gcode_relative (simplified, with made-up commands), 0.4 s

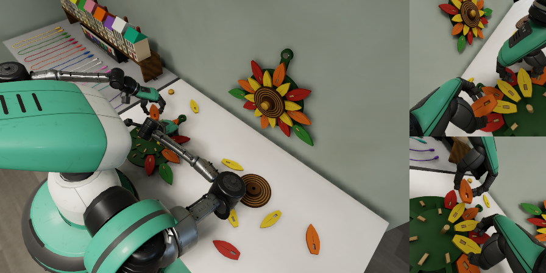R 384 150 65, 2 0 -100, 91 42 1, 45, tips 14 16 124, 24 76 125, 6 77 125, -10 41 60, -22 41 53. L 426 278 108, 1 -1 -100, -87 48 -1, 38, tips 14 -16 124, 24 -69 125, 6 -70 125, -10 -42 56, -22 -42 51. Base. Camera 85 -392 855, 43 44 -79, 71 -70 0

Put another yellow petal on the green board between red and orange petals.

T1 G91 G1 X56.9 Y-52.0 Z5.6 A0.0 B0.0 C-2.0 S46.1
T1 M100 (ring) -0.4 0.2 3.5
T1 M100 (little) 0.0 -0.4 3.2
T2 G91 G1 X0.0 Y0.0 Z0.0 A0.0 B0.0 C0.0 S23.1
